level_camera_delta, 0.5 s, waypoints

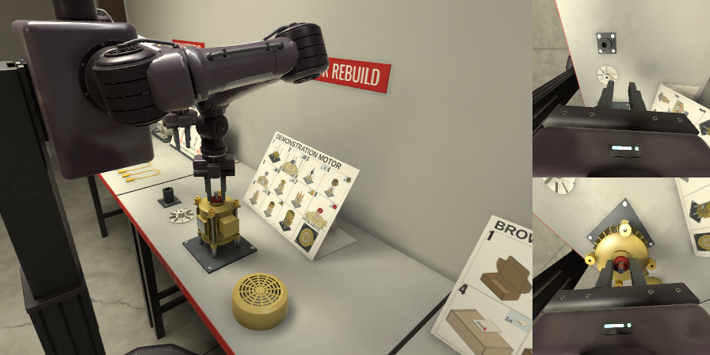R -135 451 808, 0 100 0, 100 0 7, 28. L -288 395 1074, 0 100 -1, 84 0 54, 26. Base. Camera 635, 1 43 90, 100 -2 0

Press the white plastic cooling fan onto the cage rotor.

R500494500500500500512 L500506497500500500500 B500500500
